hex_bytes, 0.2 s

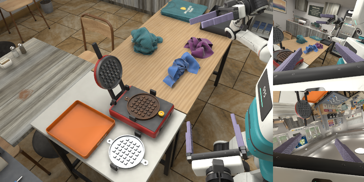R 235 481 806, -96 18 -22, 12 -42 -90, 128. L 215 598 396, 12 7 99, 92 -39 -8, 128. Base. Camera 1770, -3 74 67, 100 4 0

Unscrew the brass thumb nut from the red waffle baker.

8008008008008008000008007FE805800800800000A0B7F5763
